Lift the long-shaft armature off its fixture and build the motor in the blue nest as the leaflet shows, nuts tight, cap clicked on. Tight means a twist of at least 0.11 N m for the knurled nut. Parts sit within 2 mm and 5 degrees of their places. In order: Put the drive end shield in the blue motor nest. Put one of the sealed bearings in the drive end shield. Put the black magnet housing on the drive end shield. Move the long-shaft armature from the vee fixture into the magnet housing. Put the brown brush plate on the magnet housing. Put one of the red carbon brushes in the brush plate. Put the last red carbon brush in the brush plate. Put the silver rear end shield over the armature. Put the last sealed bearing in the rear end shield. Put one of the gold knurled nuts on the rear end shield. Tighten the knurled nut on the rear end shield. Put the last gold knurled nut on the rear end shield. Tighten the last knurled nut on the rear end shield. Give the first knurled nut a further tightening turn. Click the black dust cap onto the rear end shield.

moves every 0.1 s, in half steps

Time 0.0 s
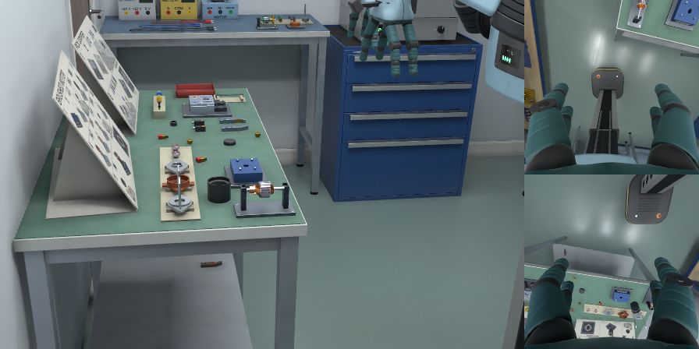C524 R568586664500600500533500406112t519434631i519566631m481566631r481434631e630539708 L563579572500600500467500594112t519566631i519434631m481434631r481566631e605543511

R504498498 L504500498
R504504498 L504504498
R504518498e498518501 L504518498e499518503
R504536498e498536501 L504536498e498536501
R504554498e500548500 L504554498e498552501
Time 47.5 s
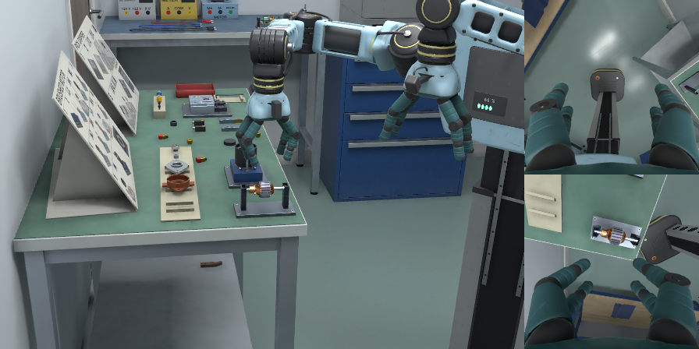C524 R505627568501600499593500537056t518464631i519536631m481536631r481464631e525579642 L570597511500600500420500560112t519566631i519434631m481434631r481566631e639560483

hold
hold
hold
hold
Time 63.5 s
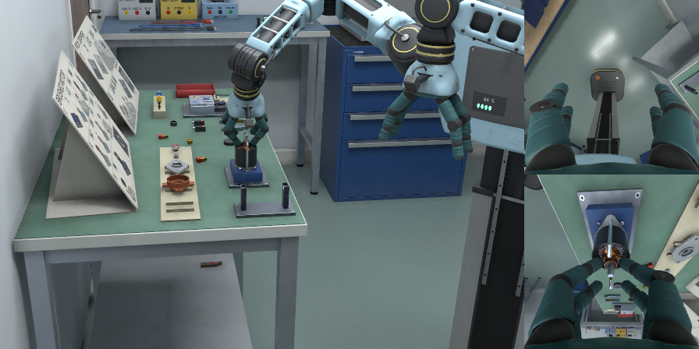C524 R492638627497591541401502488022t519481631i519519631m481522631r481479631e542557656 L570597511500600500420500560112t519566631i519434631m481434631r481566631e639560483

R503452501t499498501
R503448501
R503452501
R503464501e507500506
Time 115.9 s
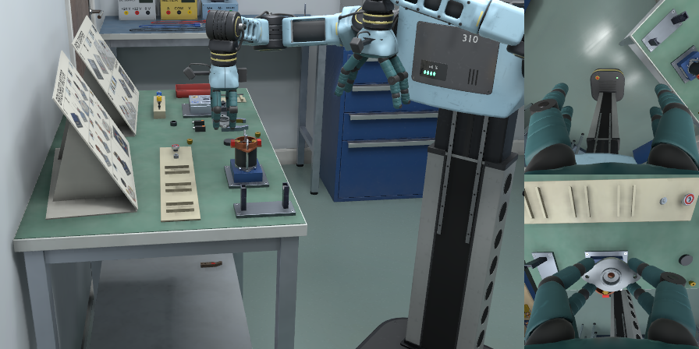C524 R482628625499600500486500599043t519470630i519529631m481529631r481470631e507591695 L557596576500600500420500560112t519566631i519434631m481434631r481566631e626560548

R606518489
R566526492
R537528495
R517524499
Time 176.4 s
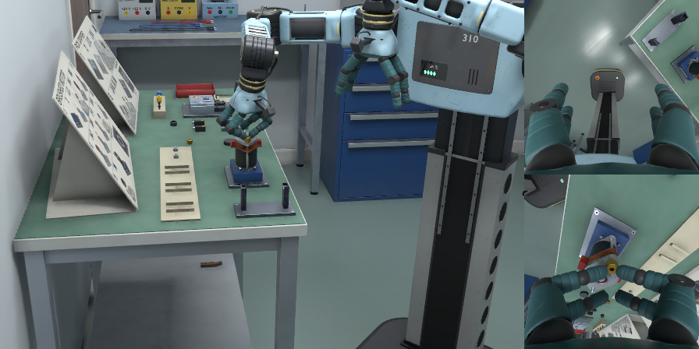C524 R491637620485597521419500441008t519488609i519512609m481511609r481489609e504585685 L557596576500600500420500560112t519566631i519434631m481434631r481566631e626560548

Ri500501500m500495500
Rm500495500r500505501
Rt500502499i500496498m500498498r500502499
Rt500504498i500495497m500497497r500503497
R503502501
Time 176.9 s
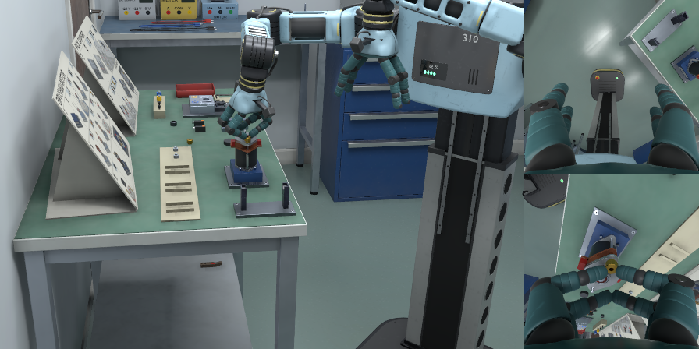C524 R491637620485597521419500442006t519489608i519511608m481507608r481494608e504585685 L557596576500600500420500560112t519566631i519434631m481434631r481566631e626560548

R503504501500504500500
R505508502500520500500
R509508505500544500500r500502499
R514508507501578502500i500496499
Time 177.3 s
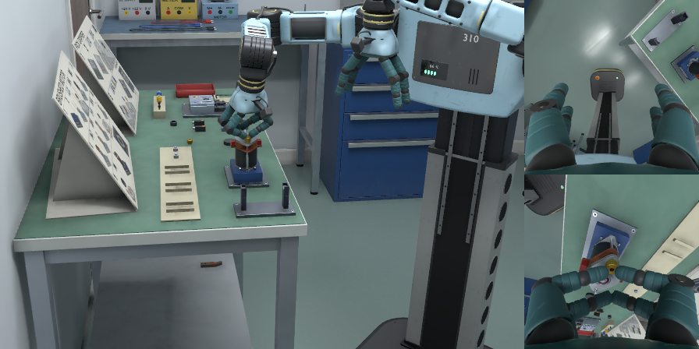C524 R491637620488597522412500452006t519489608i519511607m481506608r481494608e504585684 L558596576500600500420500560112t519566631i519434631m481434631r481566631e626560548

R518508508503608501500t500502500
R524506505503626501500
R525506503502636499500
R525508498502640499500
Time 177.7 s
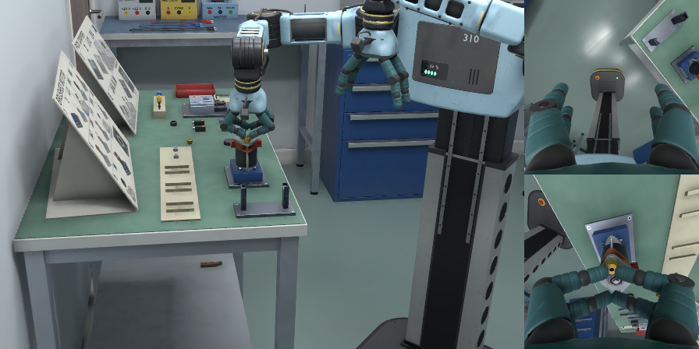C524 R495637621504597525401500515006t519489608i519511608m481506608r481494608e503586683 L558596576500600500420500560112t519566631i519434631m481434631r481566631e626560548

R526508494502642499500
R524508490502642499500
R521508487504642498500e503496518
R519508483503640497500
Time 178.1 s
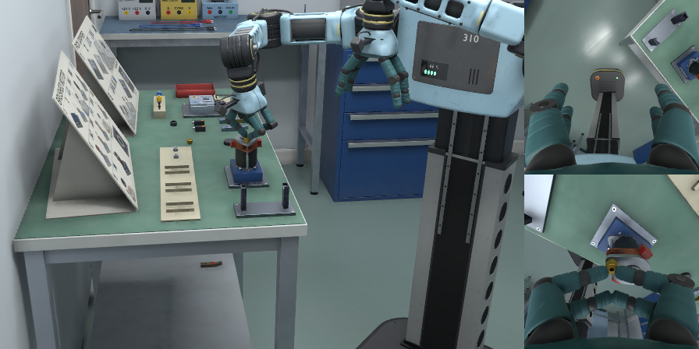C524 R498637619519597515438500579006t519489608i519511608m481506608r481494608e504586685 L558596576500600500420500560112t519566631i519434631m481434631r481566631e626560548

R516506481501640497500
R511506478501642497500
R506508478501642497500
R502506478501642497500
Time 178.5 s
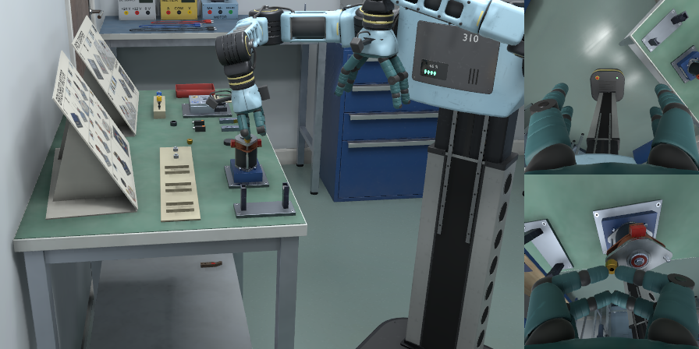C524 R499637615525597498508500600006t519489608i519511608m481506608r481494608e505585689 L558596576500600500420500560112t519566631i519434631m481434631r481566631e626560548

R497506477500642496500
R493506479498642496500
R490508480498642496500
R485508485499640498500
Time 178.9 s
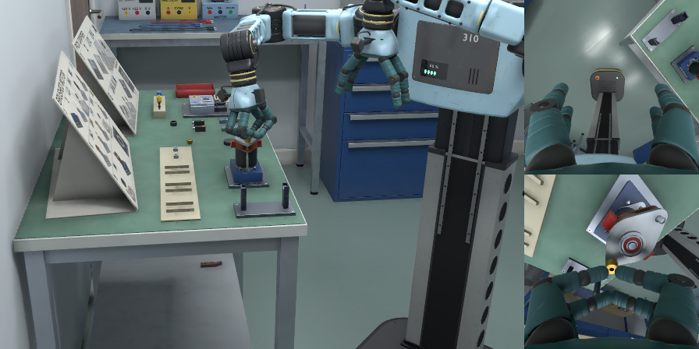C524 R498637611517597481574500567006t519489608i519511608m481506608r481494608e506584695 L558596576500600500420500560112t519566631i519434631m481434631r481566631e626560548

R484508487499640498500
R482508492497640499500
R479508496497642499500
R478508500497642499500
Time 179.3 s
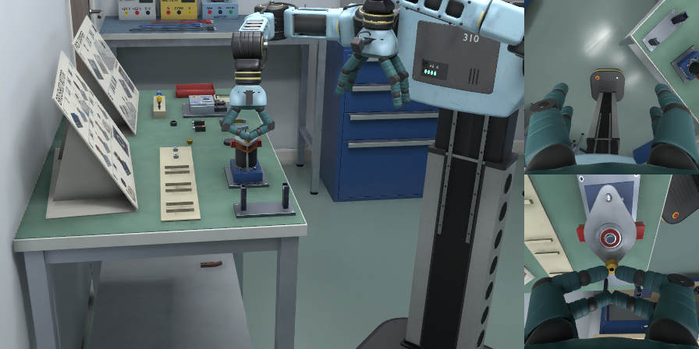C524 R494637610499597475600501499006t519489608i519511608m481506608r481494608e508584699 L558596576500600500420500560112t519566631i519434631m481434631r481566631e626560548

R480508504497642499500
R480508510497642499500
R484508513496638502500e493500488
R488508514498620501500
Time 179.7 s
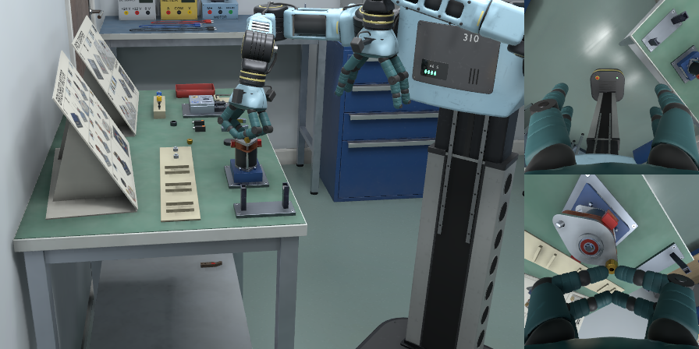C524 R490637611483597482573500432006t519489608i519511608m481506608r481494608e508584698 L558596576500600500420500560112t519566631i519434631m481434631r481566631e626560548

R492508512498598501500
R495508509498564501500
hold
R501508502499516503500
